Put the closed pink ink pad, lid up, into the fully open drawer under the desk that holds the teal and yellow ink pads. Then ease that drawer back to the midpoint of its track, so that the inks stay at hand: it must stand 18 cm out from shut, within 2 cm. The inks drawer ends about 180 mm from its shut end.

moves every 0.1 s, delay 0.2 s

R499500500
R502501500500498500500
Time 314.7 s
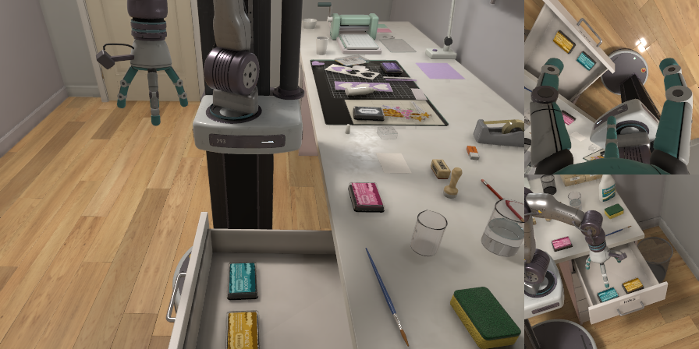C534 R449578422494599489472509596119t500431623i559534623m441534623e479507476

R507503501500495500500
R516506502501489500500
R526510503502482500500
R535513504502476501500
R541515505501472501500
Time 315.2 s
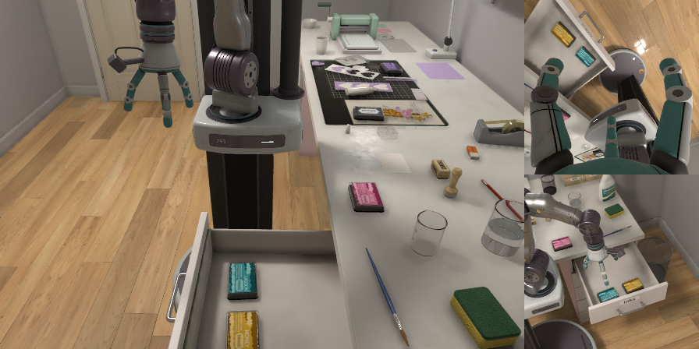C534 R455580423495599489457508590119t500431623i559534623m441534623e481506479

R544516506501471501500
R546516505502471500500
R546516505502471500500
R546516505502470500500
R547516506501470500500
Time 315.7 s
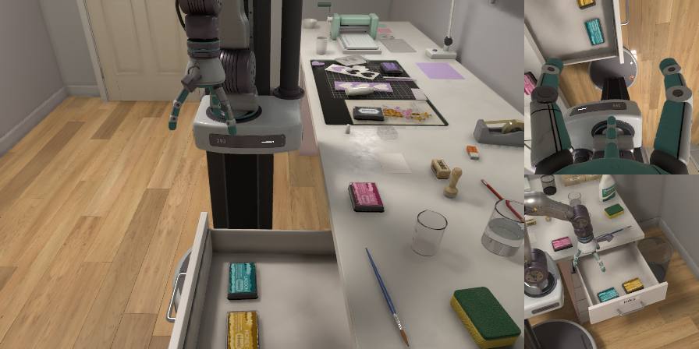C534 R475588427499600490421505561119t500431623i559534623m441534623e482506483

R547516506501471500500
R547516506501471500500
R548516507501470501500
R547516507501470501500
R547516507501470501500
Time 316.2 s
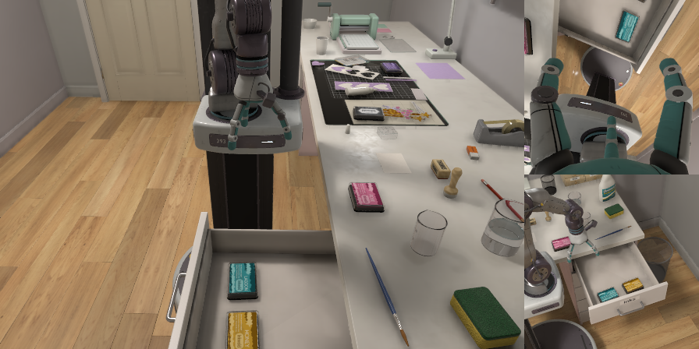C534 R498597430502600493401503511119t500431623i559534623m441534623e482506479

R547516507501470501500
R546516508500471501500
R545516508500471501500
R545516508500470501500
R545517507500470501500
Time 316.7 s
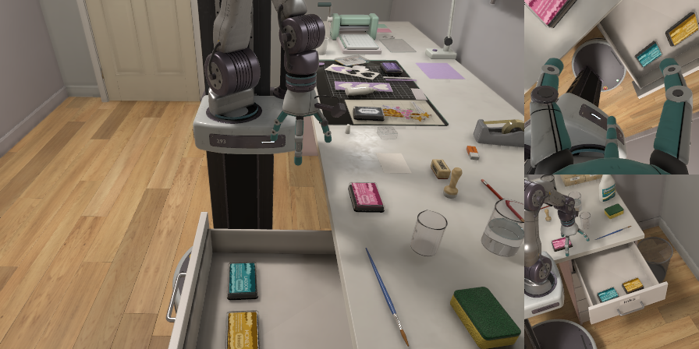C534 R522605433503600497410501457119t500431623i559534623m441534623e491508468

R544519507500470501500
R543521507500471500500
R541523507500471500500
R539525506500470501500
R537527505500470501500
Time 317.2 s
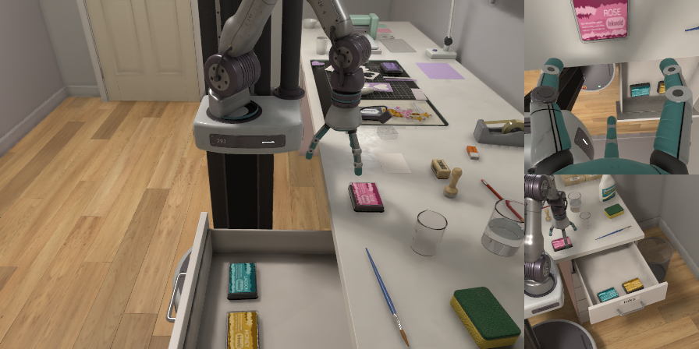C534 R547617438501600499450500413119t500431623i559534623m441534623e513517459

R532527504500473500500
R525525504500478500500
R517519503500484500500
R510513502500489499500
R505507500500494499500
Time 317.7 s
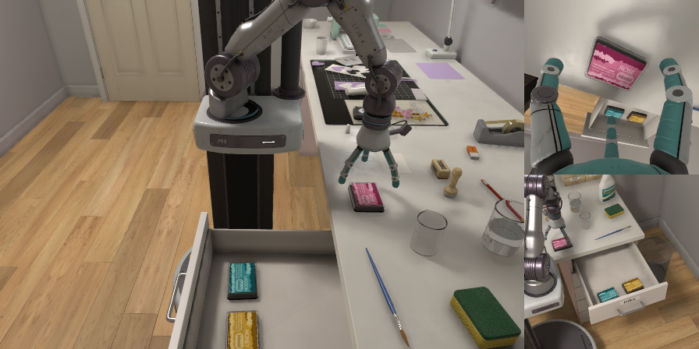C534 R561629440499600500490500401119t500431623i559534623m441534623e527527456

hold
hold
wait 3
R498499500
hold
hold
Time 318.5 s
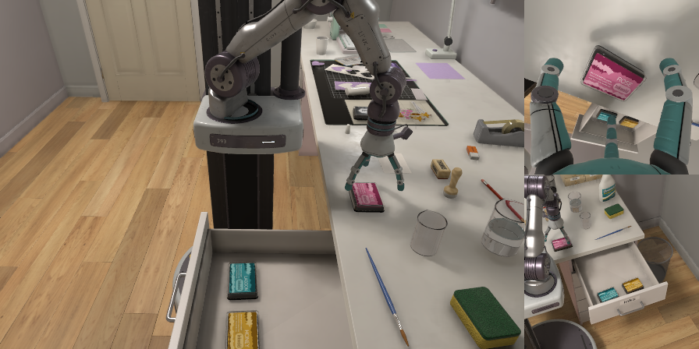C534 R563631440500600500497500400119t500431623i559534623m441534623e530530456

Rt500501500i499500500m501500500
R499503500t500505500i496498500m504498500
R498507500
R496513499t500505500i496498500m504498500
R496517499t500503500i496498500m504498500
R497518500t500503500i496498500m504498500
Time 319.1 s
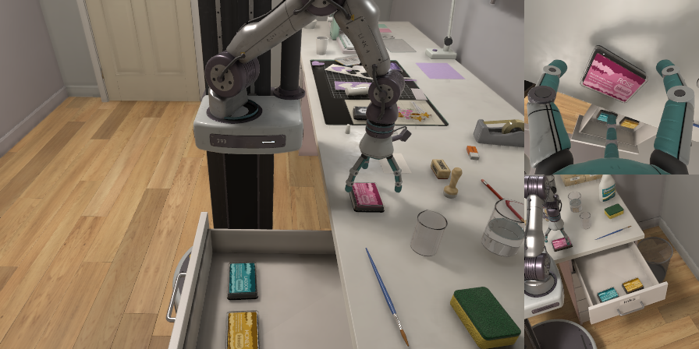C534 R563633440500600500497500400114t500436623i556532623m444532623e531531456

R498516500t500503500i497498500m503498500
R498513500i497498500m503498500
R498508500t500503500i497498500m503498500
R499504500t500503500i497498500m503498500
Rt500498500i497498500m503498500
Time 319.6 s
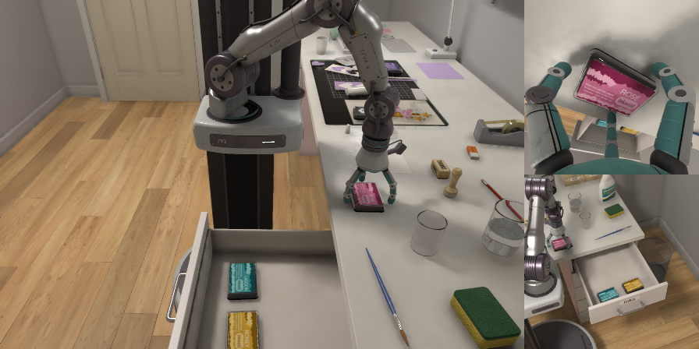C534 R562642440500600500497500400102t500441623i550529624m450529624e534536453

Ri497498500m503498500
R499499500i497498500m503498500
Ri497498500m503498500
Ri497498500m503498500
Ri497498500m503498500
Ri496498500m504498500
Ri496498500
Ri496498500m504498500
Ri496498500m504498500
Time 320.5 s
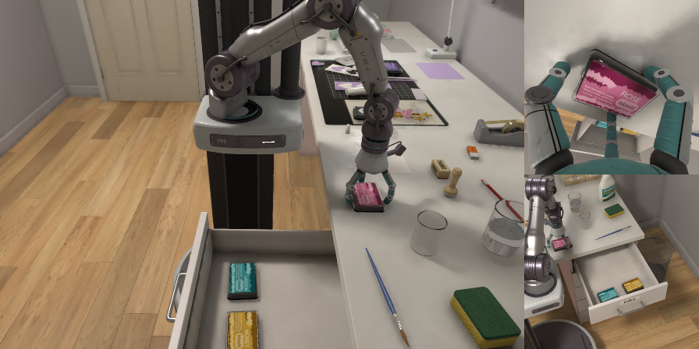C534 R562642440500600500497500400091t500439624i541524623m458524623e535537453

Rt500506500i498499500m502499500
Rt500512501i492495500m508495500
Rt500517501i485491499m516491499
Rt500516500i481489497m520489497
Ri481489497
R499499500
R498494499i481489497
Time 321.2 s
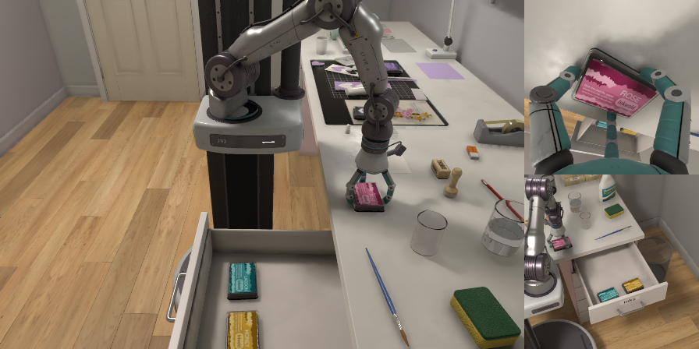C534 R562642440500600500497500400081t500451624i540523623m460523623e535537453

R497488498
R493478494
R486471489
R476474480500500500500
R467482472
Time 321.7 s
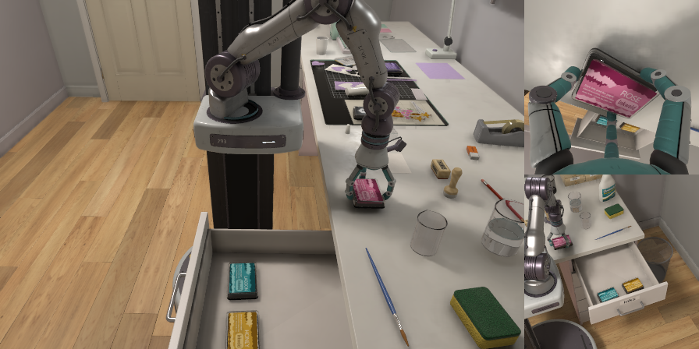C534 R561638439500600500497500400080t500451624i540523623m460523623e532533453

R461492465
R458499462
R456503462
R455504462i481490497m519490498
R455506462i480490497m519490498
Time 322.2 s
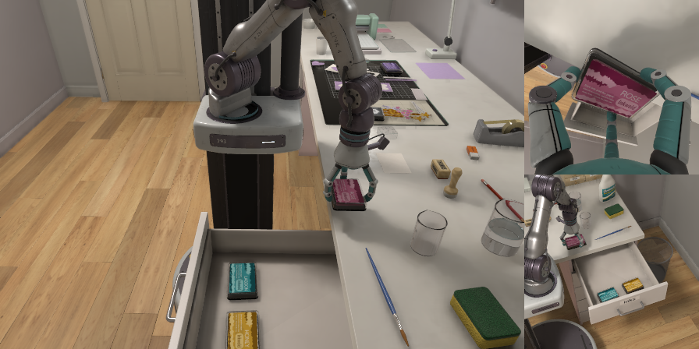C534 R544630424500600500497500400080t500451624i540523623m460523623e519526446

R456509463i480490497m520490497
R459518465i480490497m520490497
R464528469i480490497m520491497
R473539477i480491497m520491497
R482547485i480491497m520491497
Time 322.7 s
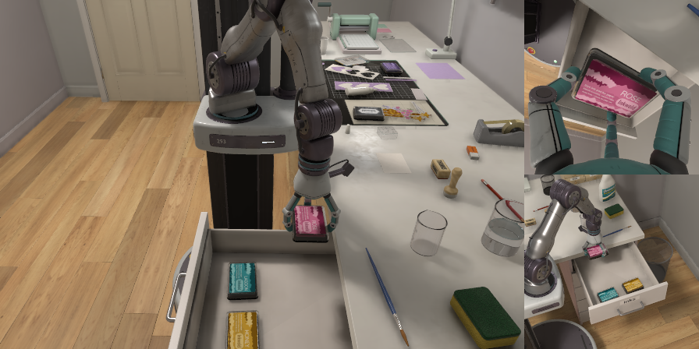C534 R520636402500600500497500400080t500451624i540523623m460523623e505533429

R489550492499500500500i480491497m520491497
R494549496i480491497m520491497
R497543499i480491497m520491497
R498534500i480491497m520491497
R498522500i480491497m520491497
